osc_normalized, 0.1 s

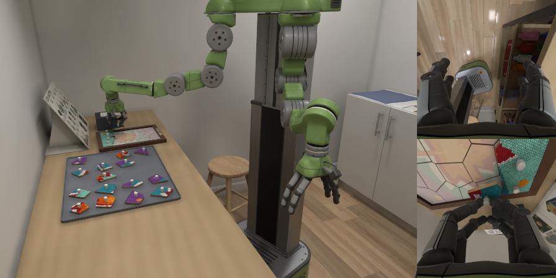R 389 -651 78, -26 -42 -87, 86 -51 -1, 8, tips 18 -11 147, 18 12 147, -18 8 145, -18 -7 145. L 336 464 97, 0 0 -100, 93 -36 0, 126, tips 18 74 147, 18 -74 147, -18 -74 147, -18 74 147. Base. Camera 1063 881 601, -60 -71 -37, -76 65 -1

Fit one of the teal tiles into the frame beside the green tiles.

[-0.004, -0.015, -0.043, 0.000, 0.000, -0.007, 1.00, 0.000, 0.000, 0.000, 0.000, 0.000, 0.000, 0.000, 0.000, 0.000, 0.000, 0.000, 0.000, 0.000, 0.000, 0.000, 0.000, 0.000, 0.000, -1.00, 0.000, 0.000, 0.000, 0.000, 0.000, 0.000, 0.000, 0.000, 0.000, 0.000, 0.000, 0.000, 0.000, 0.000, 0.000]
